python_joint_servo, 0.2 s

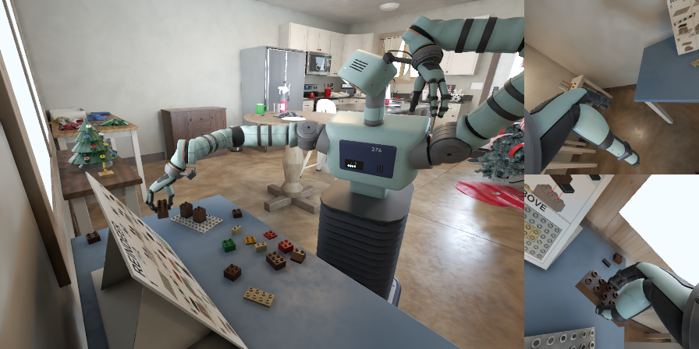R joints 68 81 -45 80 81 -78 76, 660 -494 813, 0 0 -100, 84 -54 1, 25, tips 13 19 104, 20 58 105, 6 58 105. L joints 170 72 -82 123 -122 155 -129, 330 151 1136, 0 0 -100, -82 -57 0, 81, tips 13 10 103, 18 -89 104, 3 -90 105. Torso joints 103. Base. Camera 1060 188 1194, -77 -54 -34, -58 82 0
right.servo_j([1.192, 1.409, -0.786, 1.389, 1.407, -1.362, 1.319])
right.gripper.move(0.025)
right.move_thumb(0.013, 0.019, 0.104)
right.move_index(0.020, 0.058, 0.105)
right.move_middle(0.006, 0.058, 0.105)
left.servo_j([2.968, 1.256, -1.427, 2.154, -2.131, 2.699, -2.248])
left.gripper.move(0.081)
left.move_thumb(0.013, 0.010, 0.103)
left.move_index(0.018, -0.089, 0.104)
left.move_middle(0.003, -0.090, 0.105)
torso.move(0.103)
base.move(0.000, 0.000, 0.000)

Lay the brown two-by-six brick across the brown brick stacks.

right.servo_j([1.111, 1.512, -0.742, 1.511, 1.487, -1.257, 1.169])
right.gripper.move(0.011)
right.move_thumb(0.016, 0.050, 0.092)
right.move_index(0.018, 0.042, 0.100)
right.move_middle(0.005, 0.043, 0.099)
